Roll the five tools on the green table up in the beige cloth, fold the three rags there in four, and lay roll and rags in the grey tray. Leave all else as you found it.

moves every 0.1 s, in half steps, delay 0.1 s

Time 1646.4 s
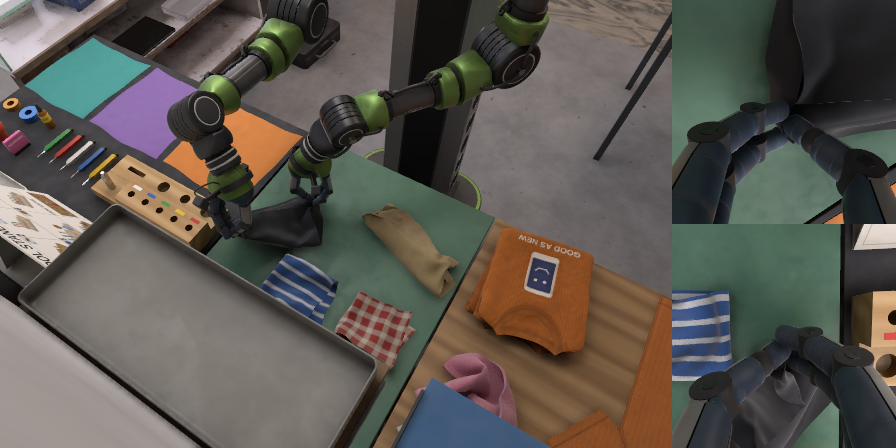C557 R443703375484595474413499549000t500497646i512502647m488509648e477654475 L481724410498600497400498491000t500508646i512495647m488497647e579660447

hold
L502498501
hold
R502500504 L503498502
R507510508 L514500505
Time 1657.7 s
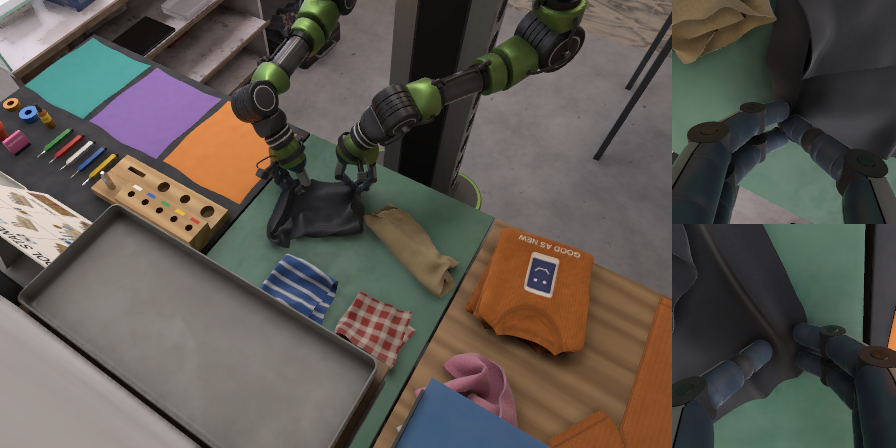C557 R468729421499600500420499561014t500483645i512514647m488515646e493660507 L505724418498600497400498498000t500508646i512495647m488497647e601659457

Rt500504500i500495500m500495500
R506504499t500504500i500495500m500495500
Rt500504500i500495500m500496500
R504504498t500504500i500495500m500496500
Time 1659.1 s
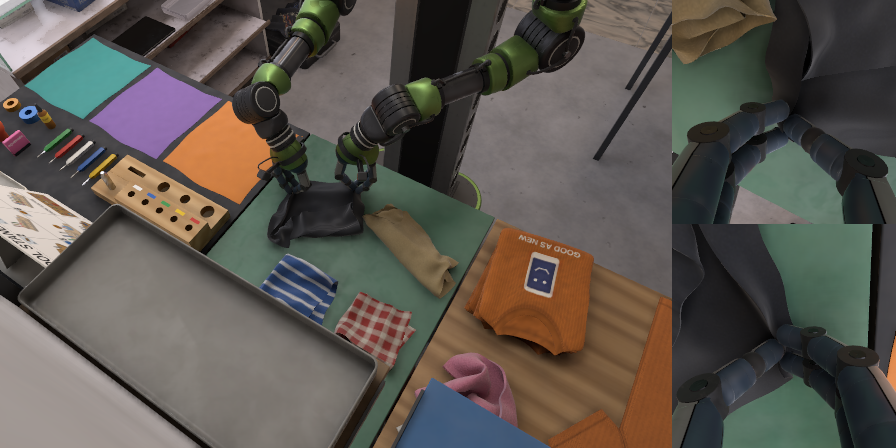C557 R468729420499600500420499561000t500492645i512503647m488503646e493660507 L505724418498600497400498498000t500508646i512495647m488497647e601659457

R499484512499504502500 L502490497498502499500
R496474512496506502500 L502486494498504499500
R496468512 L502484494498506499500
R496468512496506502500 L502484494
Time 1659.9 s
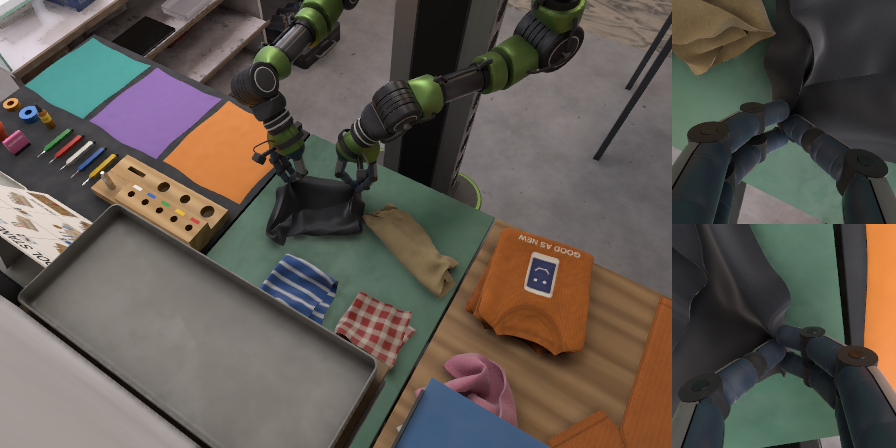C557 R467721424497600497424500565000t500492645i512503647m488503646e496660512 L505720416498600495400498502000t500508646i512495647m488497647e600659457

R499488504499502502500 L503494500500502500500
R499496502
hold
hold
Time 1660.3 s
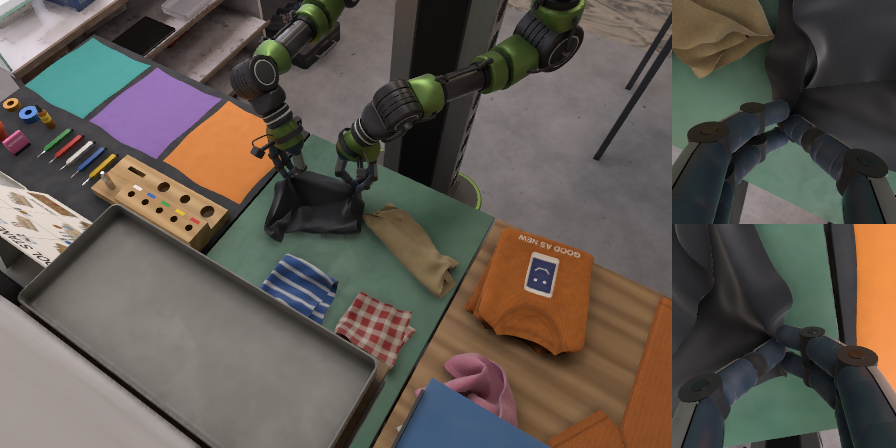C557 R467719425497600496425500566000t500492645i512503647m488503646e497659514 L505719415498600495400498504000t500508646i512495647m488497647e600659457

hold
hold
hold
hold
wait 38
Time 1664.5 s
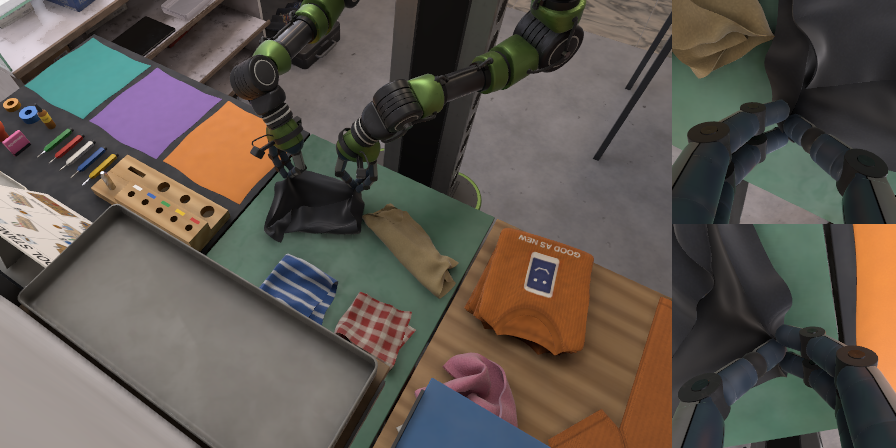C557 R467719425497600496425500566000t500492645i512503647m488503646e497659514 L505719415498600495400498504000t500508646i512495647m488497647e600659457

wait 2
R500496500 L502496501
R498478499496502502500 L498480496497500500500
R496458499494502505500 L496460489493502502500
R494444498491504506500 L494444485489504504500
R494438498490504507500 L494438485489504504500
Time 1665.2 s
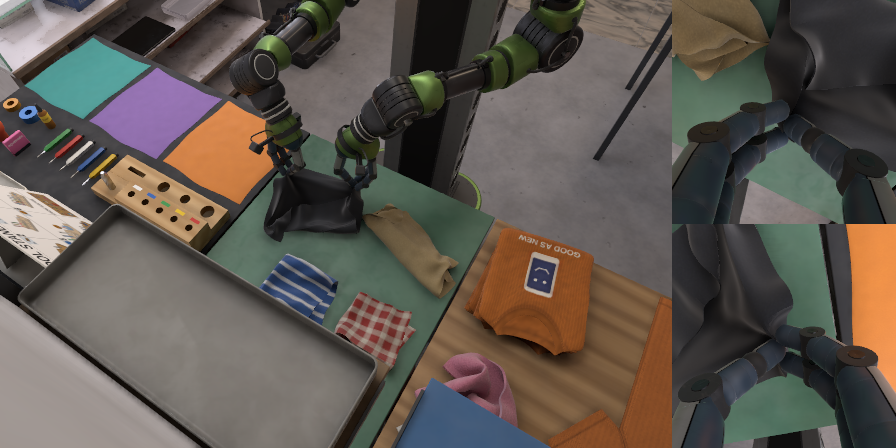C557 R466714424495600493425501567000t500492645i512503647m488503646e498659515 L504714414497600492400497505000t500508646i512495647m488497647e600659457

R494436498490504507500 L494436485489504504500
R492436497490504507500 L492436481489504504500
R492434497489506504500 L490434480489506504500
R491434496488508503500 L490434480488508506500
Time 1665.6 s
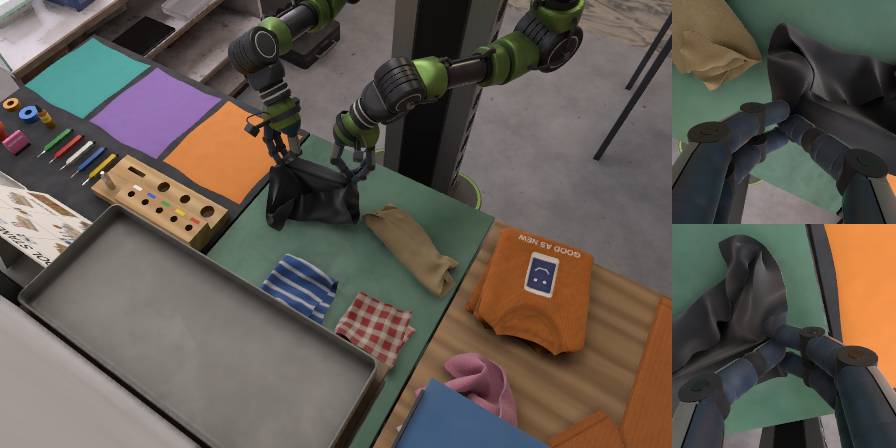C557 R465703423491599487427503568000t500492645i512503647m488503646e499659517 L503703411493599486400494508000t500508646i512495647m488497647e599659457

R492432497486510505500 L489432479486510505500
R492432497488512506500 L490432480486510505500
R494430498488512506500 L490430480488510503500
R494432498486512505500 L493432482488510503500
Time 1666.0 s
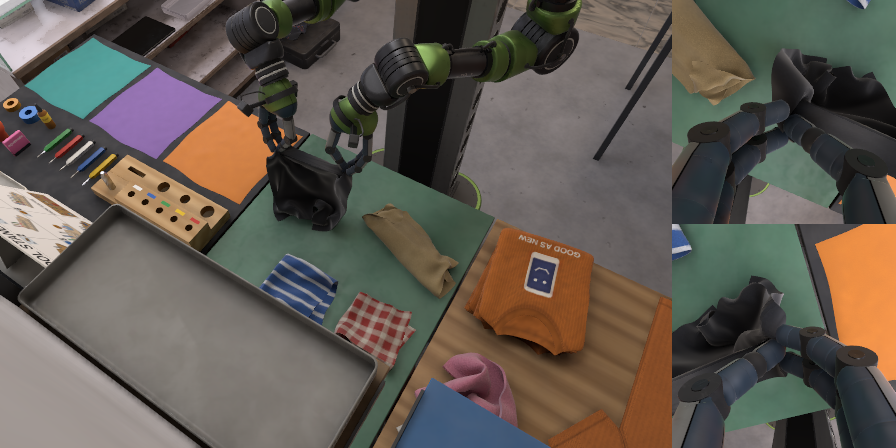C557 R463693422489598481431506572000t500492645i512503647m488503646e500659518 L501693407490597480401492514000t500508646i512495647m488497647e598659456

R496434499486510505500 L494434485488510503500
R496436502489510504500 L494436488488508503500
R498438503490508503500 L496438489489508502500
R499440504490508503500 L496440489489506502500
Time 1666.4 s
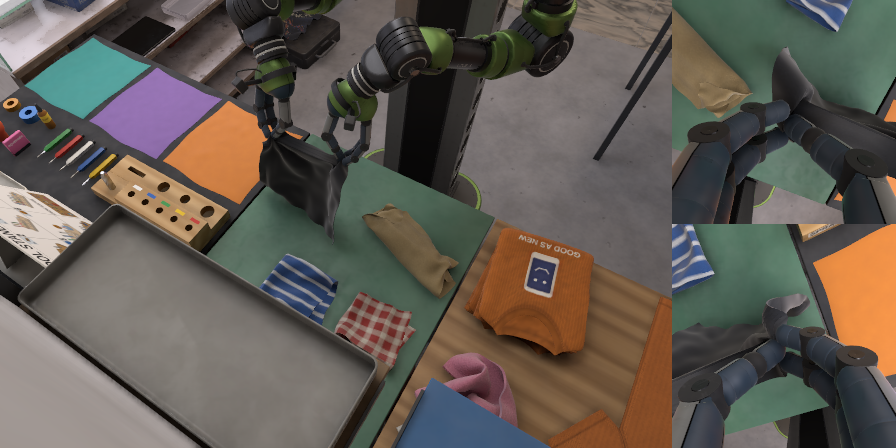C557 R463680422485595474435510576000t500492645i512503647m488503646e501658520 L499680404486595473403491521000t500509646i512495647m488497647e594660455

R499442504490508503500 L497442490489506502500
R499442504489508504500 L496442492490506503500
R500444503489506504500 L499444494490506503500
R500446503492506504500 L501446496490506503500
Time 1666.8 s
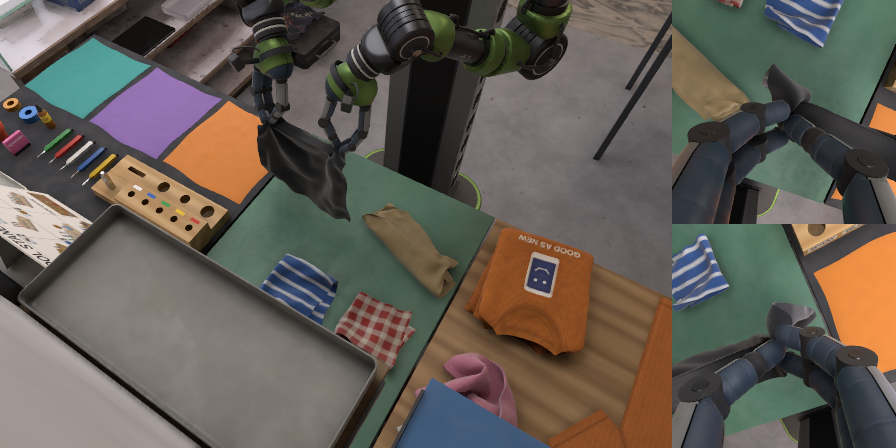C557 R463670422482593469438514578000t500492645i512503647m488503646e501658520 L498670403483593468404491525000t500509646i512496647m488497647e591660453

R500462503495504504500 L502462497
hold
hold
R499500502500502500500
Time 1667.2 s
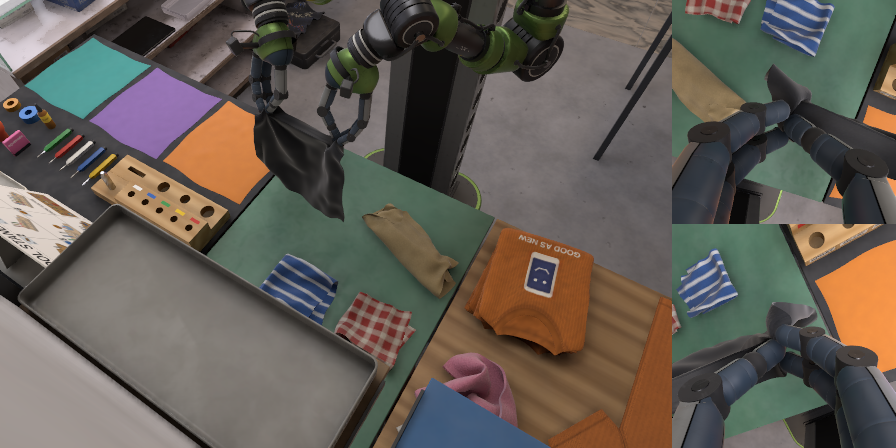C557 R463666422480592467440515578000t500492645i512503647m488503646e501658520 L498666402482592466404491527000t500509646i512496647m488497647e590660452

hold
hold
L502500501
hold
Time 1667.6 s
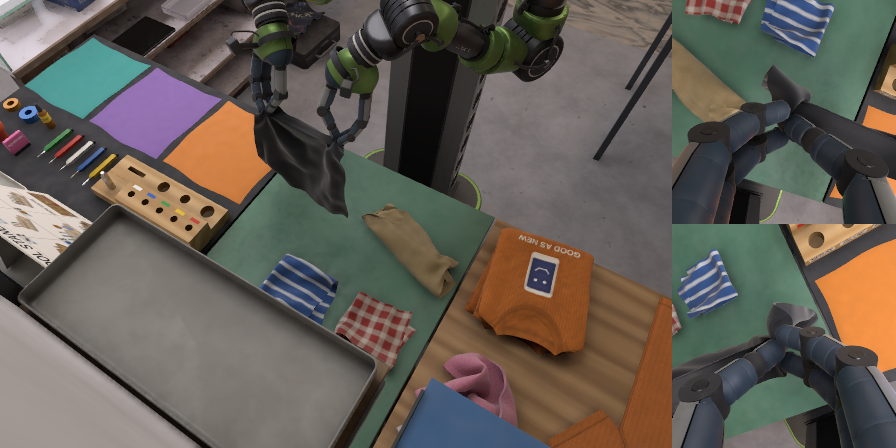C557 R463666422480592467440515579000t500492645i512503647m488503646e501658520 L498666402482592466404491527000t500509646i512496647m488497647e590660452

hold
hold
hold
hold
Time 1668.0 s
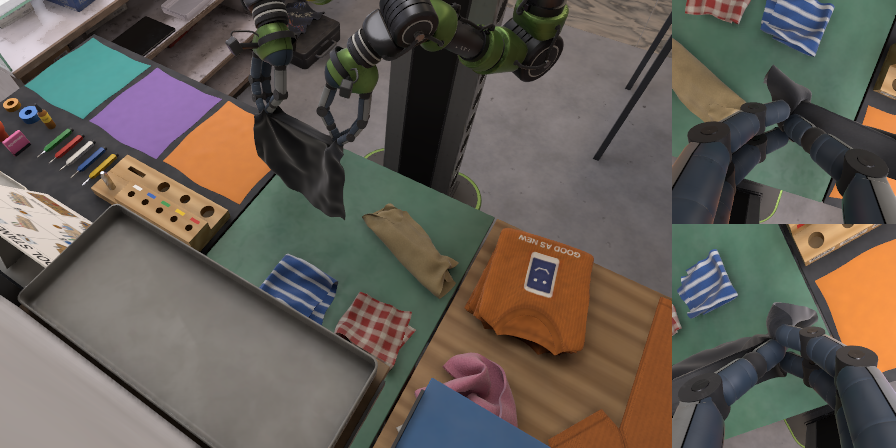C557 R462666422480592467440515579000t500492645i512503647m488503646e501658520 L498666402482592466404491527000t500509646i512496647m488497647e590660452

hold
hold
hold
hold
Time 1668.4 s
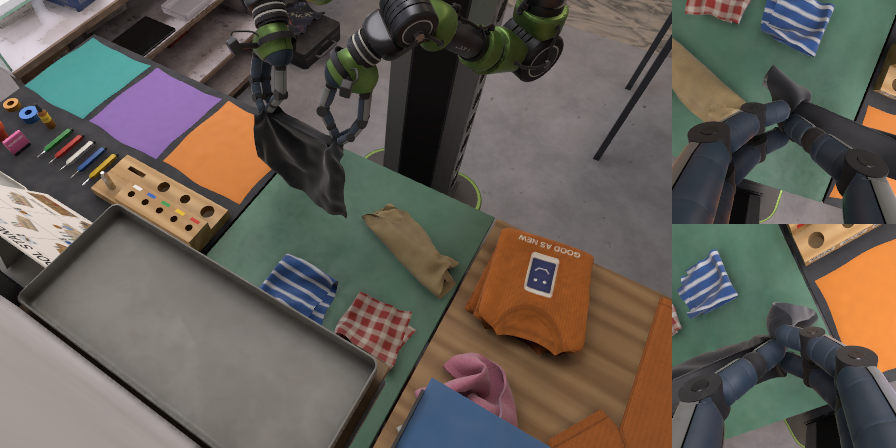C557 R462666422480592467440515579000t500492645i512503647m488503646e501658520 L498666402482592466404491527000t500509646i512496647m488497647e590660452

hold
hold
hold
hold
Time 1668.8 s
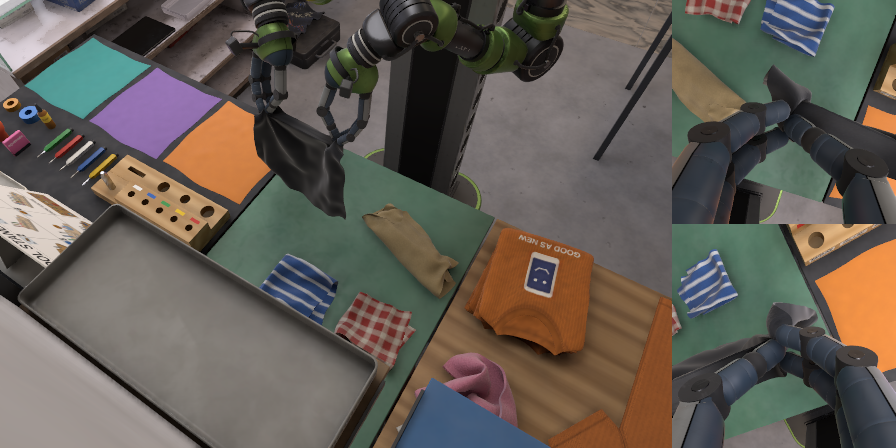C557 R462666422480592467440515579000t500492645i512503647m488503646e501658520 L498666402482592466404491527000t500509646i512496647m488497647e590660452

hold
hold
hold
hold
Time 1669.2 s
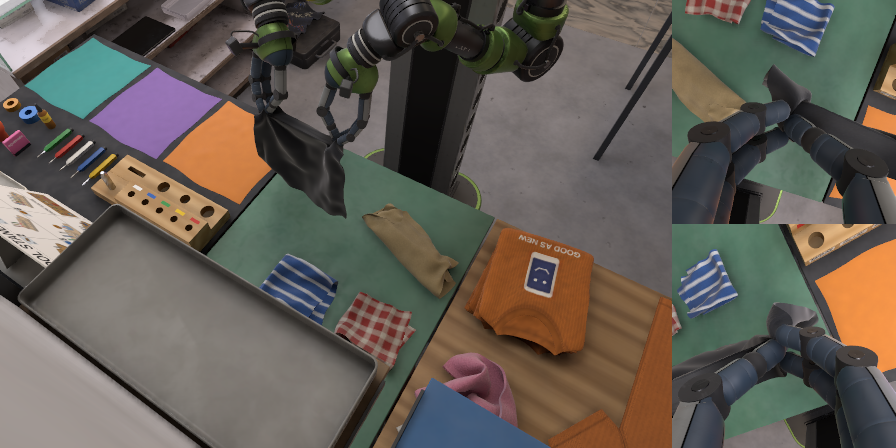C557 R462666422480592467440515579000t500492645i512503647m488503646e501658520 L498666402482592466404491527000t500509646i512496647m488497647e590660452

hold
hold
hold
hold
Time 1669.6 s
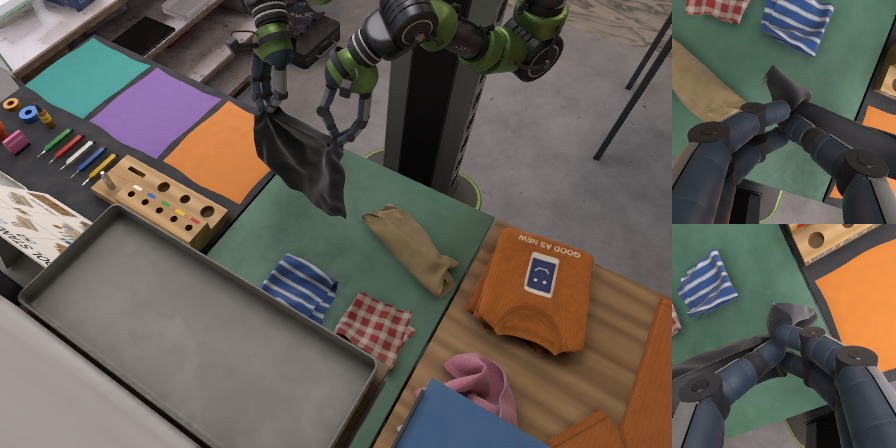C557 R462666422480592467440515579000t500492645i512503647m488503646e501658520 L498666402482592466404491527000t500509646i512496647m488497647e590660452

hold
hold
R509504512503500500500 L511504508501500498500
R517510518504500498500 L521510516504500498500
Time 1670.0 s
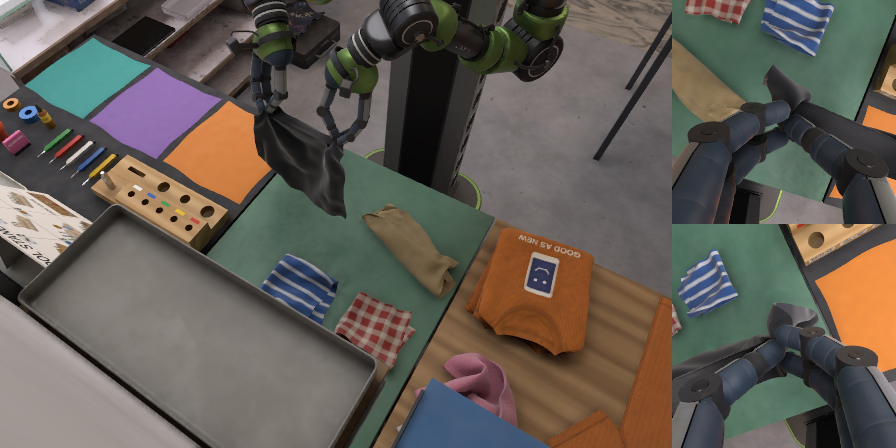C557 R463666422480592467440515579000t500492645i512503647m488503646e501658520 L498666402482592466404491527000t500509646i512496647m488497647e590660452

R520514523507500498500 L524514521505500496500
R520516520508500496500 L523518520508500496500
R515520516 L518520516506500495500
R512524511505500496500 L514524511506500495500
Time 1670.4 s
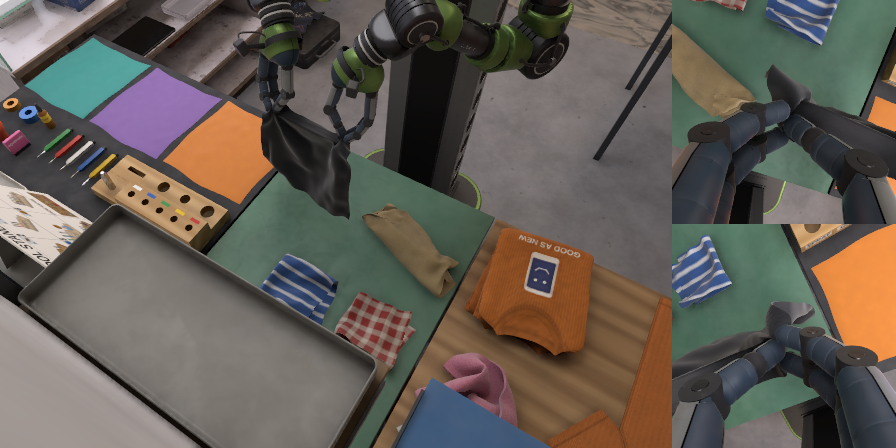C557 R466669426483594471440513579000t500492645i512503647m488503646e502658523 L501668406484594470404492527000t500509646i512496647m488497647e593660454

R508526509505500496500 L511526506505498496500
R505526506507500498500 L508526503505498496500
R500526503 L504526498
R497526498504500498500 L499526494504500498500
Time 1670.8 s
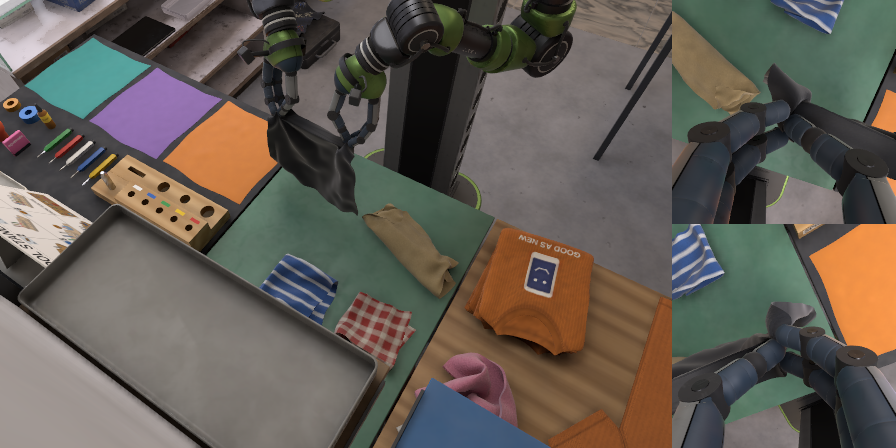C557 R467673426484595474440512579000t500492645i512503647m488503646e502657525 L503673407486595472404493527000t500509646i512496647m488497647e595660455

R493526490504502498500 L495528486504500498500
R489526482504502498500 L492526481504500498500
R485526476504500498500 L488526476504500498500
R483526472504500498500 L486526472504500498500
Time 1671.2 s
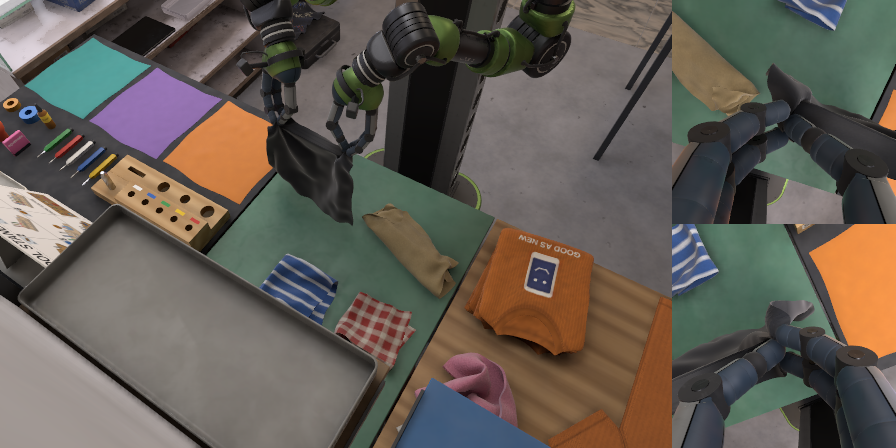C557 R466678424486596476441511580000t500492645i512503647m488503646e501658522 L501677404487596475404494527000t500509646i512496647m488497647e593660454

R483526472504500498500 L485526471504500498500
R483526472 L486526472504498498500
R484526475503500500500 L486526472
R484526475503500500500 L489528474502500497500
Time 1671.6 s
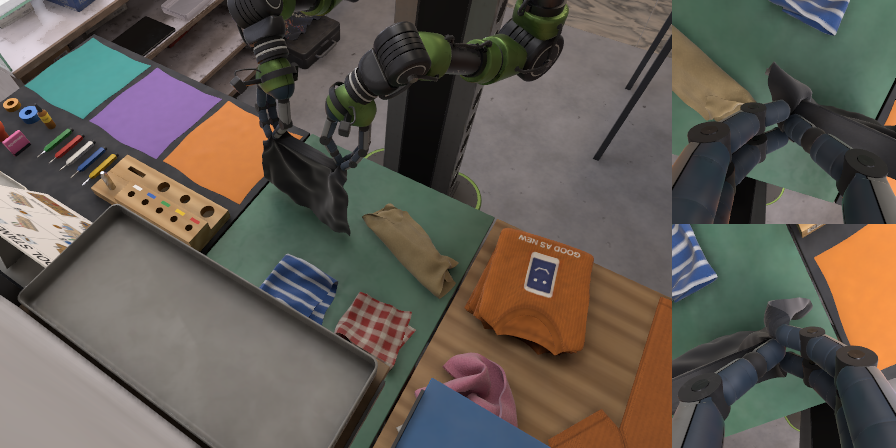C557 R463682419487597478441510580000t500492645i512503647m488503646e498659517 L498682399488597477404494526000t500509646i512496647m488497647e589660452

R485526476 L489528474
R485528476503500500500 L488528473501500498500
R485528476503500500500 L488528473501500498500
R485528476503500500500 L487528475
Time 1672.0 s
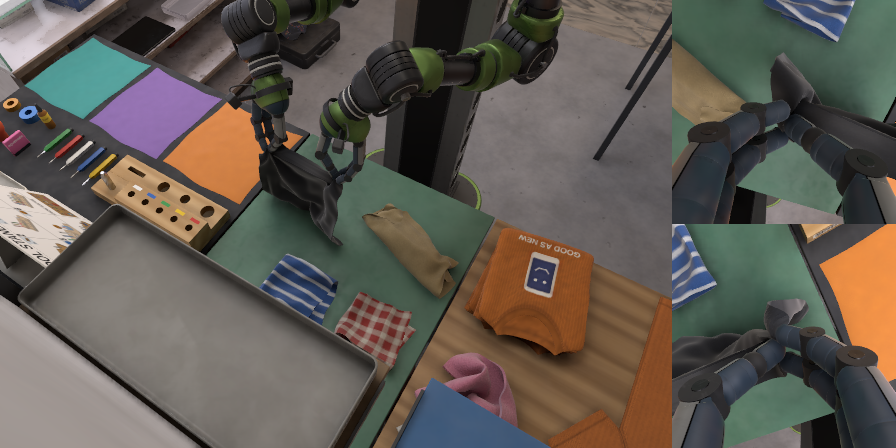C557 R461687414488597479441509580000t500492645i512503647m488503646e496660513 L496687395489597478404495527000t500509646i512496647m488497647e586660449

R484528475503500500500 L488528476503498500500
R485528476503500500500 L488528476503498500500
R485526476503502500500 L489526474
R485526476503502500500 L488526473501500498500
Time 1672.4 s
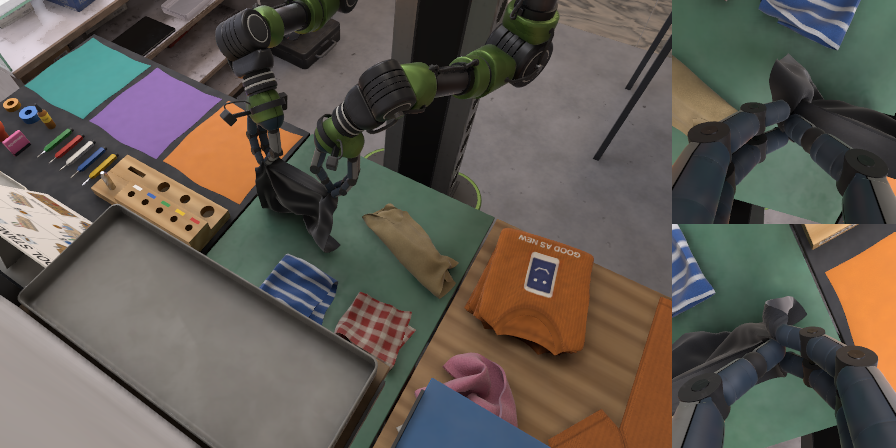C557 R458692410488598481441509580000t500492645i512503647m488503646e494660508 L493692390490597480404495526000t500509646i512496647m488497647e583660447

R484526478503500500500 L489528474502500497500
R484526478503500500500 L488528476
R486528479 L488526476
R487526478503500500500 L488526476503500500500
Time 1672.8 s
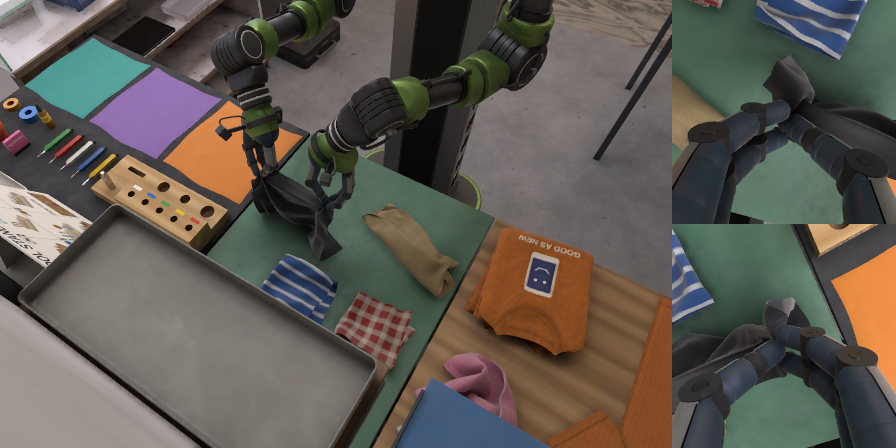C557 R456697406489598483441508580000t500492645i512503647m488503646e492660504 L491697386491598481404496526000t500509646i512496647m488497647e580659444

R487526478503500500500 L489526474
R487524478 L491526478
R491516486 L495518484501500498500
R495508494
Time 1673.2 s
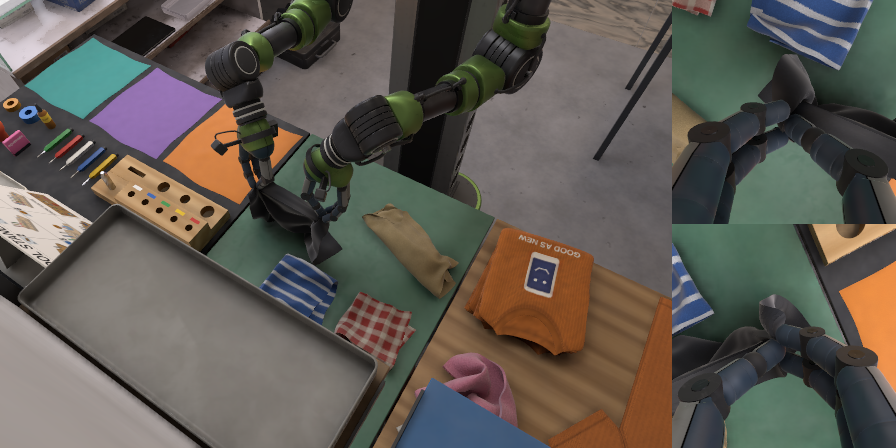C557 R454701402490598484441507580000t500492645i512503647m488503646e490660500 L489701382491598483404496527000t500509646i512496647m488497647e577659442

R497502500500500500500
R499500502
hold
hold
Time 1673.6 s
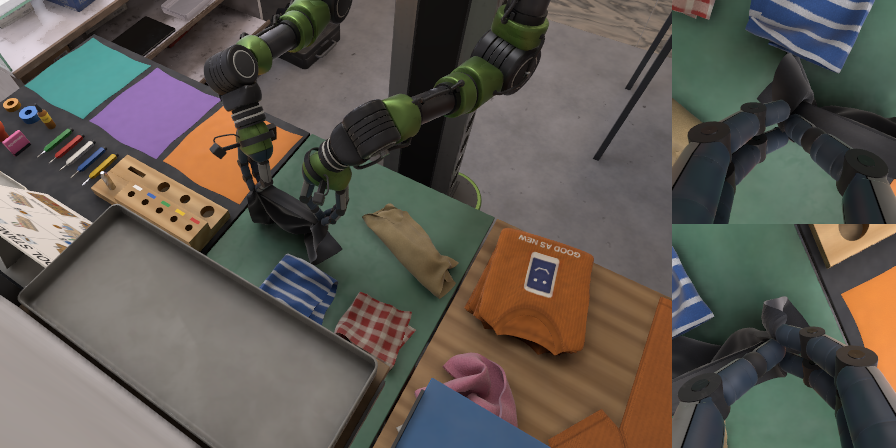C557 R453701402490598484441507580000t500492645i512503647m488503646e489660500 L489701382491598483404496527000t500509646i512496647m488497647e576659441

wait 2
R497482500499500502500 L501484498497498500500
R496466499496500502500 L500466497496498502500
R494450498495500504500 L495452496495498504500
R491448498494502505500 L496448495493500502500
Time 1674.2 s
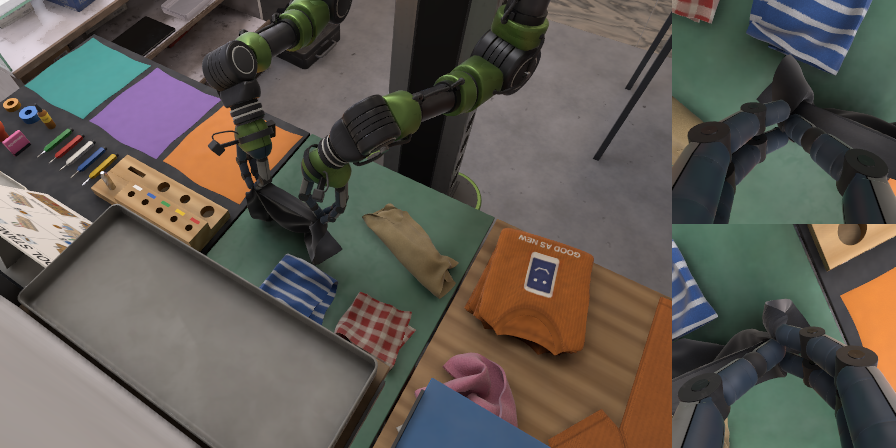C557 R453697401489598482441508580000t500492645i512503647m488503646e489660500 L488697382490598481404496526000t500509646i512496647m488497647e576659441

R493446500494500505500 L496448495493500502500
R493448500494500505500 L498448496493500502500
R494446501495500504500 L498446499492498504500
R494444501495500504500 L497444500
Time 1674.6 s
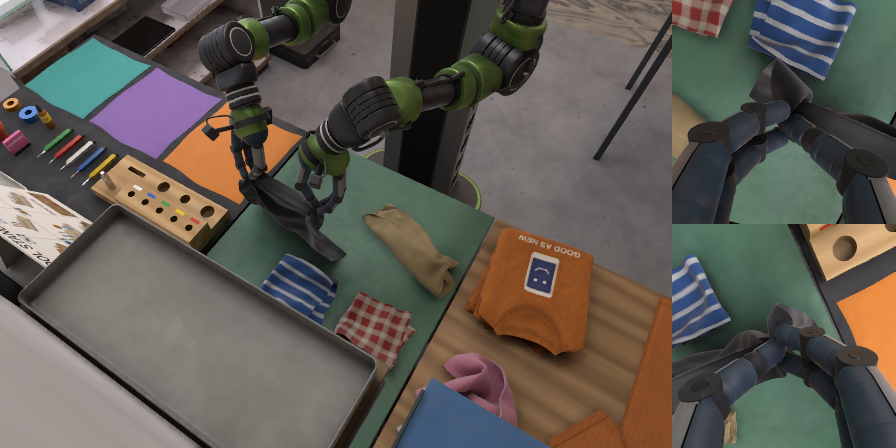C557 R452688401487597478441510580000t500492645i512503647m488503646e489660499 L487688381489597477404495527000t500509646i512496647m488497647e575658441

R496440502494500505500 L499440502492500504500
R496436505492500504500 L499436502492500504500
R496432505491500506500 L499432502491500506500
R496432505491502506500 L499434504492498504500
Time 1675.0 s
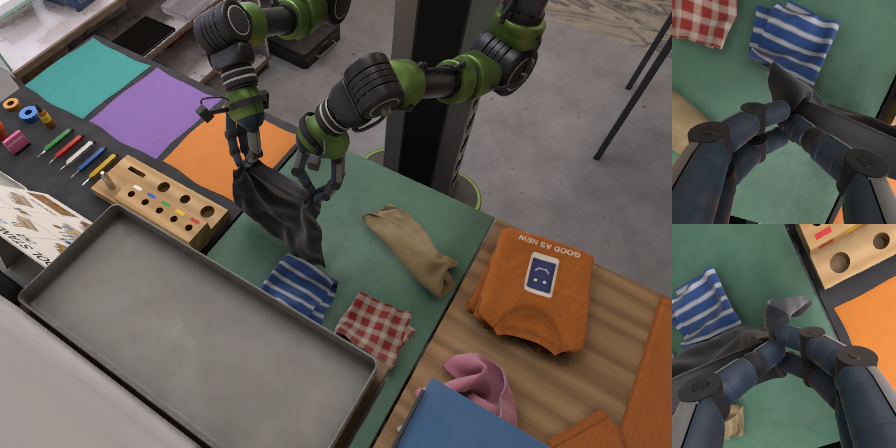C557 R451679401485596475440512579000t500492645i512503647m488503646e489660499 L487679381486595474404494527000t500509646i512496647m488497647e575658440

R496442505492502507500 L500444503492498504500
R498460506494500505500 L502460504492500504500
R503492510499500502500 L505492506497500500500
R506522515504500498500 L509520514504500498500
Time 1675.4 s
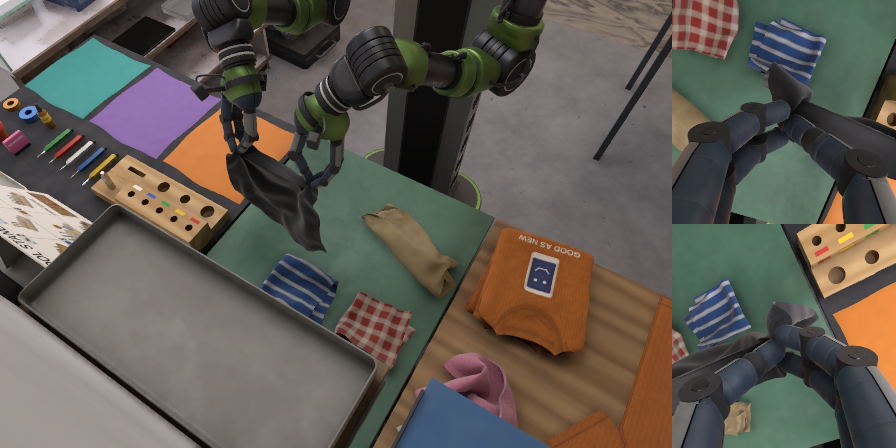C557 R451670402482594470440514579000t500492645i512503647m488503646e488660499 L486670382484594469404492527000t500509646i512496647m488497647e574658440

R510542523508500496500 L513542520508498496500
R512546527508500496500 L516546525508500496500
R514546531508500496500 L518546529506500495500
R517544533508500496500 L521546531506500495500
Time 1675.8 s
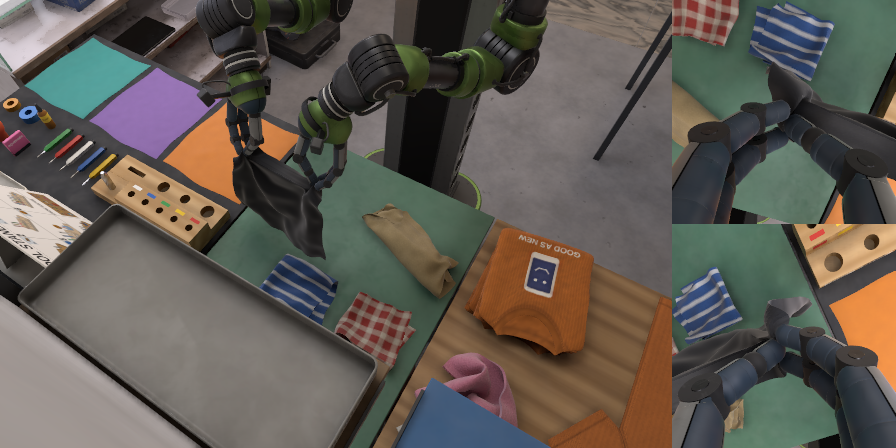C557 R452676405484595474440512579000t500492645i512503647m488503646e490660501 L488676385486595473404493527000t500509646i512496647m488497647e576659442

R519544534508500496500 L520544533506500495500
R519542534508500496500 L520544533508500496500
R517542533508500496500 L520542533508500496500
R517542533508500496500 L521542531508498496500
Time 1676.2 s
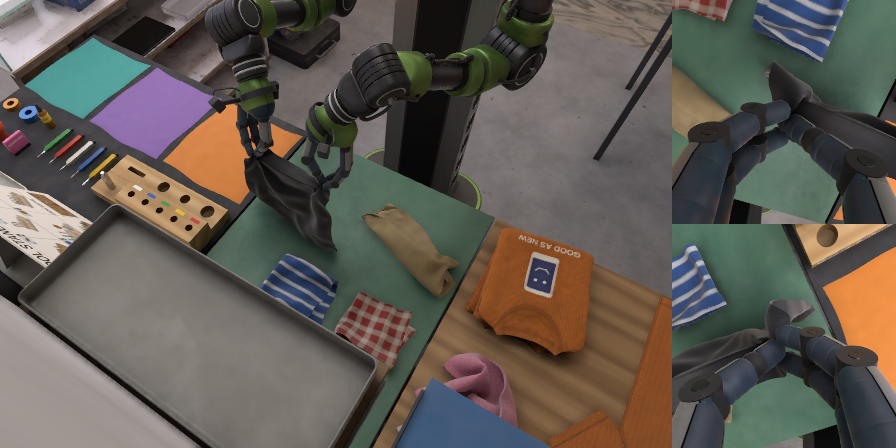C557 R456684411487597479441510580000t500492645i512503647m488503646e494660508 L491685391488597478404495527000t500509646i512496647m488497647e581660446

R517540533508502496500 L520540530508498496500
R517538530507502498500 L519538527506498495500
R511526521 L514526521
R506514512503500500500 L509514512501500498500
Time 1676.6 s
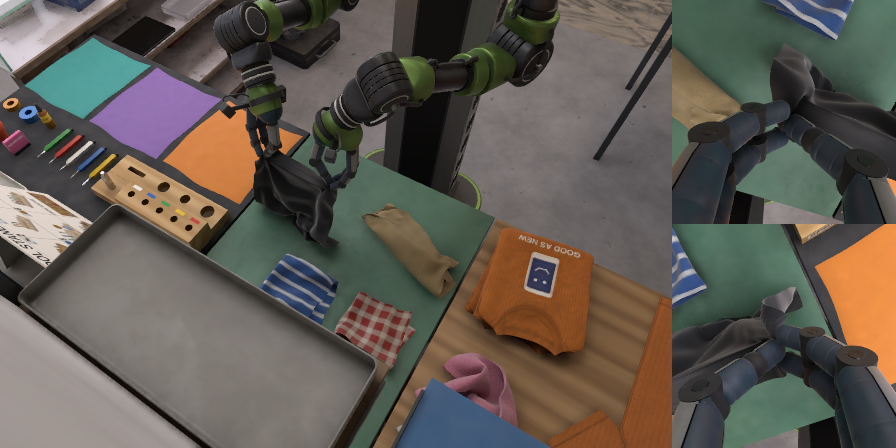C557 R459691416489598482441508581000t500492645i512503647m488503646e496660512 L494691396491598481403496526000t500508646i512496647m488497647e585660449

hold
hold
hold
hold
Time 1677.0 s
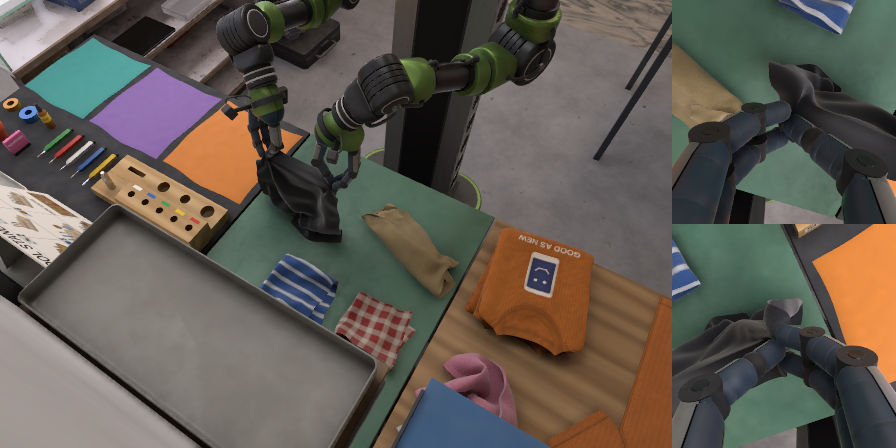C557 R459692416489598483441508581000t500492645i512503647m488503646e496660512 L494692396491598482404496526000t500508646i512496647m488497647e585660449

R504510511503500500500 L507512510503500500500
R510524520504500498500 L511524518504500498500
R515534526505500496500 L515534526505500496500
R517536528505500496500 L517534528505500496500
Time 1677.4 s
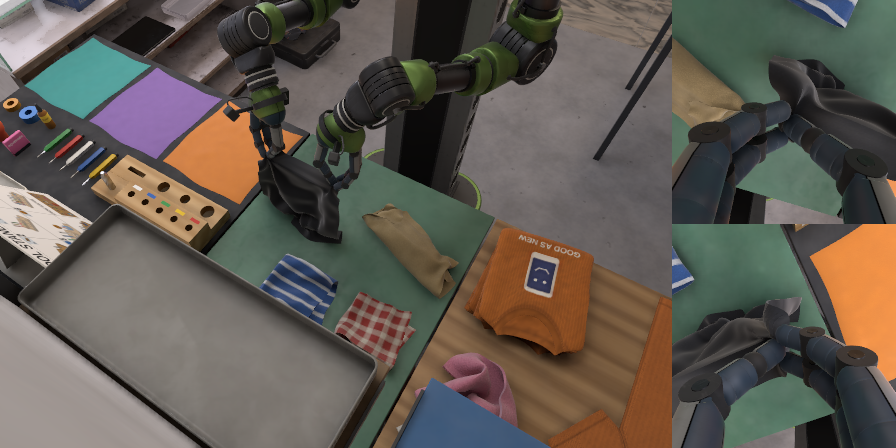C557 R460695419491598485441507581000t500492645i512503647m488503646e497659514 L496695399492598484404497526000t500508646i512496647m488497647e587660450

R517534528505500496500 L517534528505500496500
R517534528507500498500 L517536528507500498500
R515536529507500498500 L517536528507500498500
R515538529507500498500 L518538529507500498500
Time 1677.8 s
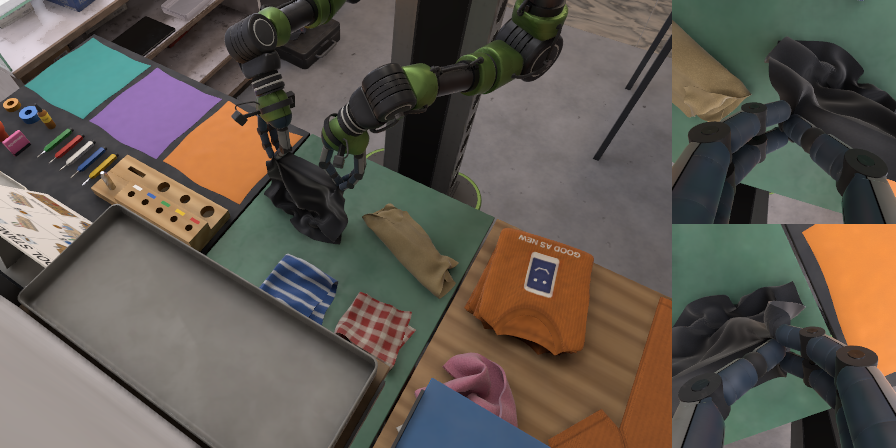C557 R463701424492599489441505581000t500492645i512503647m488503646e500659518 L498701403494599487403497526000t500508646i512496647m488497647e590660452

R517538530505500496500 L518538529505500496500
R517536530505500496500 L519538532505500496500
R517538533 L519538532505500496500
R517540533504500498500 L520540533505500496500
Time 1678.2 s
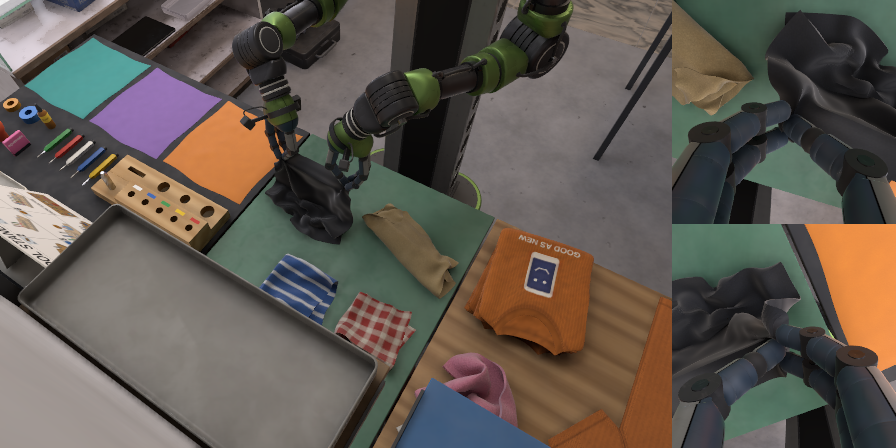C557 R465708429494600492441503581000t500492645i512503647m488503646e502658522 L501708409496599491403499526000t500508646i512496647m488497647e594660455

R519540534504500498500 L520540533504500498500
R520538533505500496500 L520540533504500498500
R519538532507500498500 L520538533505500496500
R519536532 L517536530505500496500
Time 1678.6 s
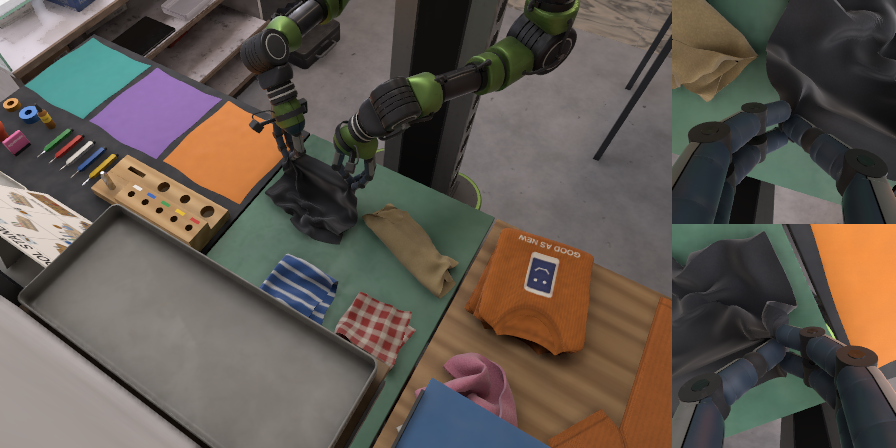C557 R469715434496600495441502581000t500492645i512503647m488503646e504657526 L505715414498600493403500526000t500508646i512496647m488497647e598659456

R515534529504500498500 L517532528505500496500
R515532529505500496500 L517532528504500498500
R513530525505500496500 L515528526506500499500
R515526524504500498500 L513528525506500499500
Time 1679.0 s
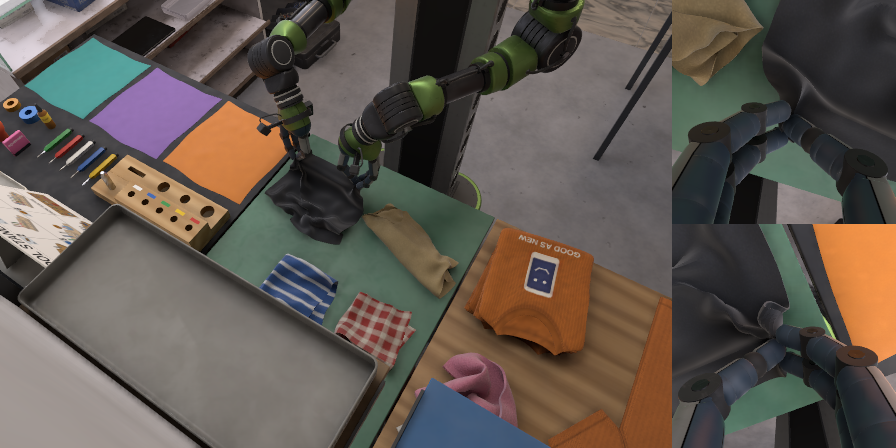C557 R471721439498600498441500581000t500492645i512503647m488503646e506656528 L507721419499600496403500526000t500508646i512496647m488497647e600659458

R513526525504500498500 L515526524505500496500
R515526526504500498500 L516528525505500496500
R515528529504500498500 L518528529
R517528530 L518528529
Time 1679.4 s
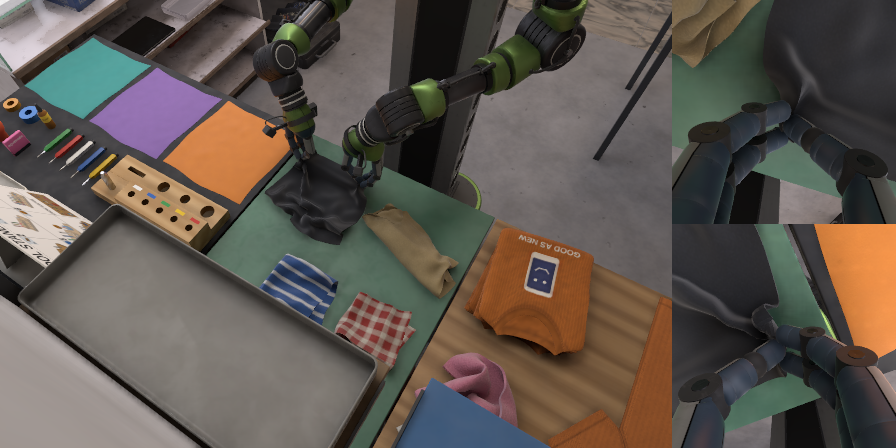C557 R474726443499600500441499581000t500492645i512503647m488503646e507655531 L510726423501600499403501526000t500508646i512496647m488497647e602659458

R513520522 L513520522
hold
hold
hold
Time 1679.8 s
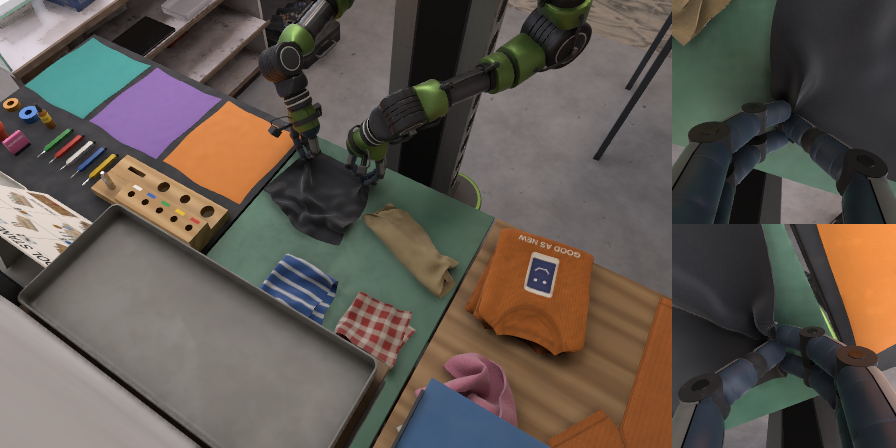C557 R476728446499600501441499581000t500492645i512503647m488503646e508654533 L511728426501600500403501526000t500508646i512496647m488497647e604658459

hold
hold
R500504503 L503504502
R502508504 L502508504
hold
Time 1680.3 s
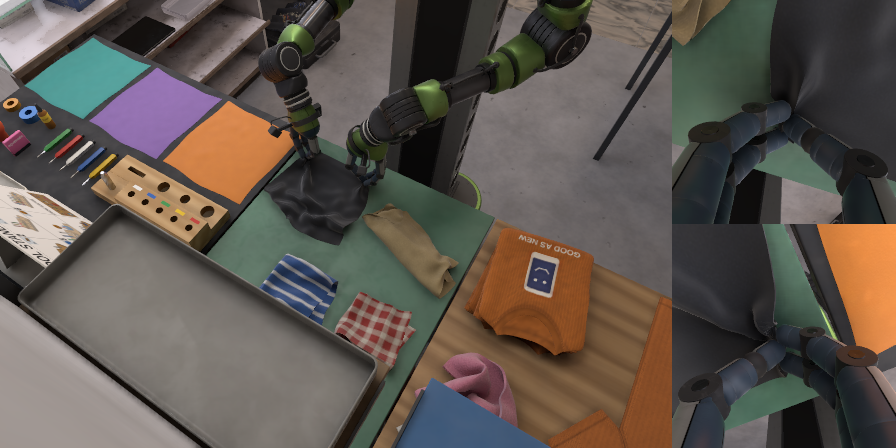C557 R475728446499600501441499581000t500492645i512503647m488503646e508654533 L511728426501600500403501526000t500508646i512496647m488497647e604658459

hold
L503504502
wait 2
R499500504t500513494i500491495m500493496 L504504501t500484492i500509495m500510495
R498500506t500501497i500502498m500504499 L507504500t500498497i500497499m500497499
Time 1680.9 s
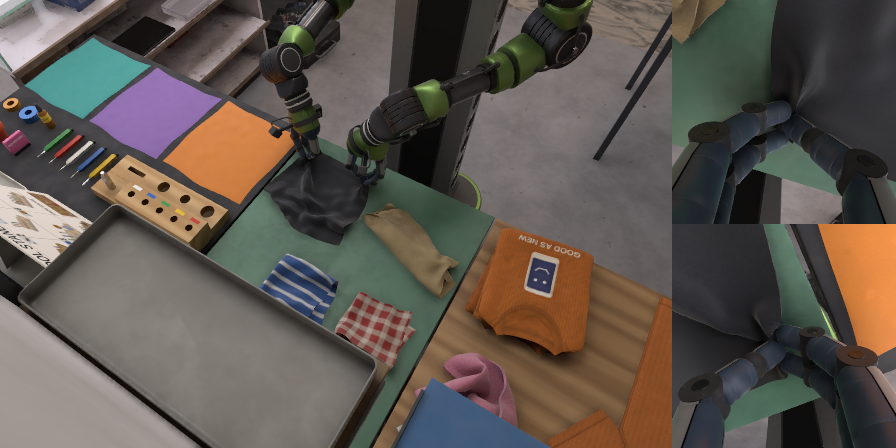C557 R476729447499600501441499581000t500492645i512503647m488503646e509654533 L511729426501600500403501526000t500508646i512497646m488497647e604658459

R498500506t500488500i500515500m500515501 L510504500t500513499i500483500m500482500
R496500505t500484500i500519500m500519501 L511504498t500519500i500478501m500477500
R496500505t500483501i500519501m500517501 L510502497t500520500i500479501m500479500
R495500506i500511501m500509501 L507500498t500517500i500489500m500488500
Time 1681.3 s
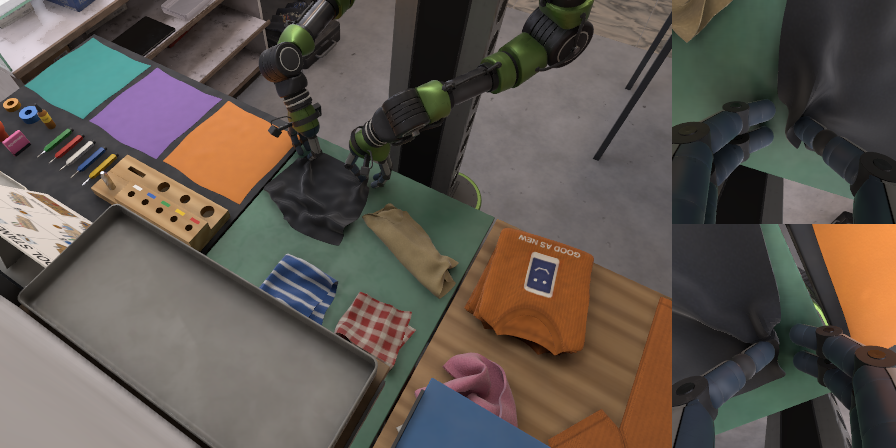C557 R475729448499600501441499581023t500479645i512519646m488519646e509654533 L513729426501600500403501526027t500523645i512478647m488478647e605658460

R495500506t500493501i500504500m500504500 L507500498t500512500m500496500
R495500506m500501500 L508500499
R498500506 L508500499
R498500506t500499500 L508500499t500501500
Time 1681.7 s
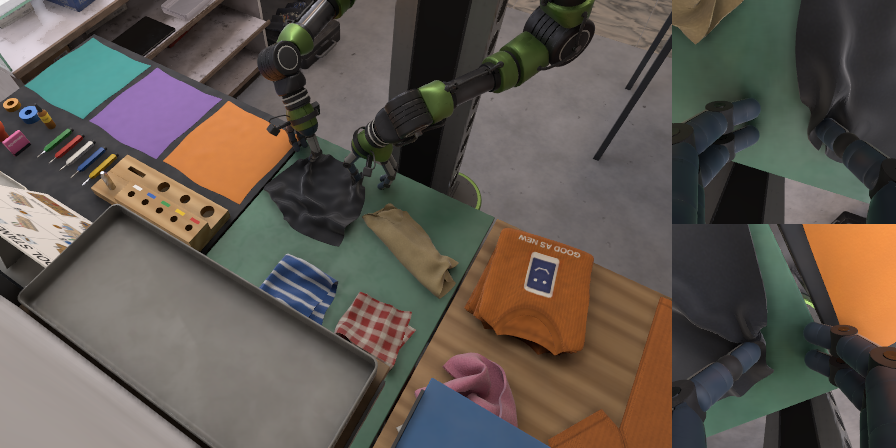C557 R474729449499600501441499581033t500473646i512523646m488523647e510654533 L514729426501600500403501526042t500534645i512474646m488474647e606658460

R498500506t500501500 L508500499t500498500
R495500506 L508500499t500497500
Rt500502500 Lt500496500
Rt500502500 Lt500495500
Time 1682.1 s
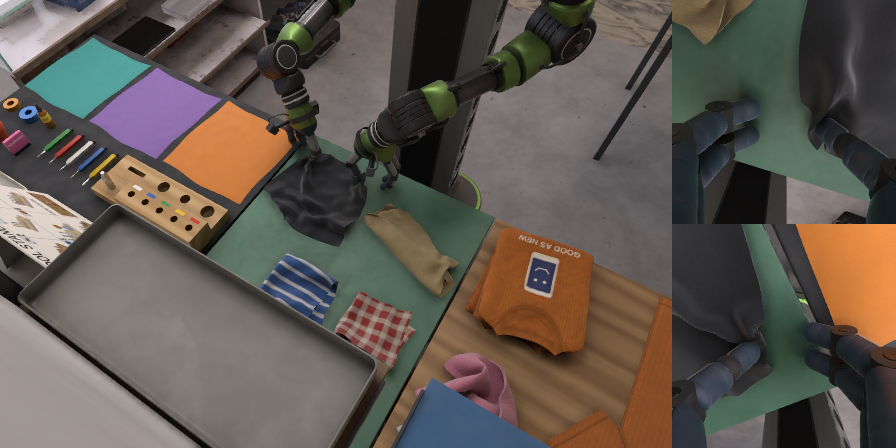C557 R474729449499600501441499581033t500473646i512523646m488523647e511654533 L515729426501600500403501526041t500532645i512474646m488474647e607658461

Rt500502500 L501500498t500495500
Rt500502500 Lt500496500
Rt500502500 Lt500497500
hold
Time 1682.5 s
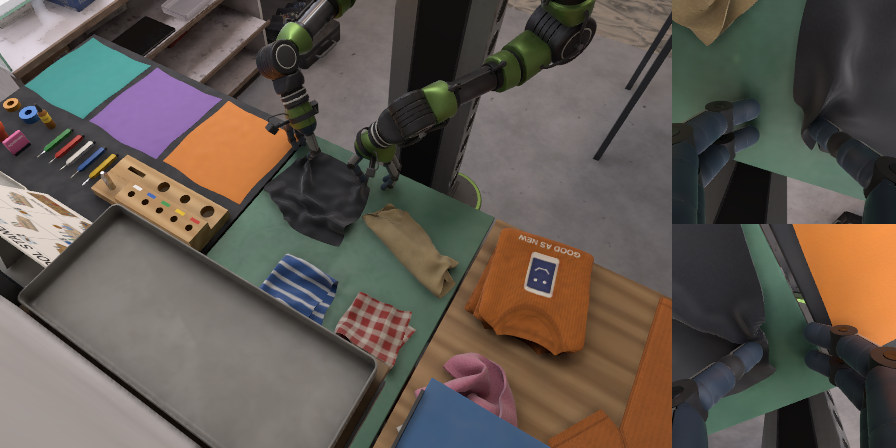C557 R474729449499600501441499581030t500476645i512523646m488523647e511654533 L516729425501600500403501526035t500526645i512474646m488474647e607658461

hold
R502502501t500501500 L500502500
Lt500500501
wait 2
R500502500
Lt500501500
hold
R500498500t500499500 L502498501
R500488500e500486500 L500488500t500502500e500486500
